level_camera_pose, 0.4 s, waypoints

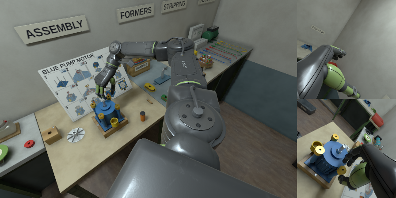R -204 451 476, -6 100 -6, -62 -9 -78, 32, tips 16 24 124, 23 70 125, 6 70 125, -10 40 66, -21 39 60. L -516 13 -209, -75 16 64, 66 29 69, 96, tips 15 12 123, 21 -106 124, 4 -106 125, -13 -107 122, -28 -104 102. Base. Head -65 45. Camera 1424, 0 71 70, 100 0 0
R449613369494600494438491422032t500500500i500500500m500500500r500500500l500500500 L371503198425516564566529569096t500500500i500500500m500500500r500500500l500500500 B500500500 E500500

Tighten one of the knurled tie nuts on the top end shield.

R449616369496600493450492414032m501500500
